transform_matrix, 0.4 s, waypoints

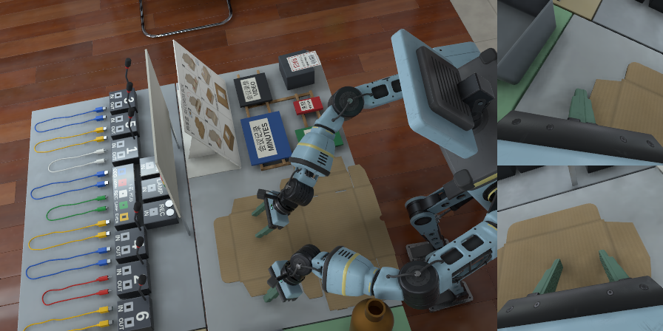R 748 -18 803, 66 -3 -75, -4 -100 1, 69. L 766 232 800, 60 11 -79, 19 -98 0, 0. Base. Camera 773 825 2407, -2 -56 -83, -98 18 -10
right matrix: 0.747 -0.035 0.664 0.748 -0.022 -0.999 -0.028 -0.018 0.664 0.006 -0.747 0.803; gripper: 0.069
left matrix: 0.778 0.186 0.600 0.766 0.148 -0.982 0.113 0.232 0.610 0.001 -0.792 0.800; gripper: 0.000
base: 0.000 0.000 0.000

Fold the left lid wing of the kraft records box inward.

right matrix: 0.745 -0.036 0.666 0.748 -0.024 -0.999 -0.027 -0.019 0.666 0.004 -0.746 0.790
left matrix: 0.776 0.186 0.602 0.765 0.148 -0.982 0.113 0.232 0.613 0.001 -0.790 0.792
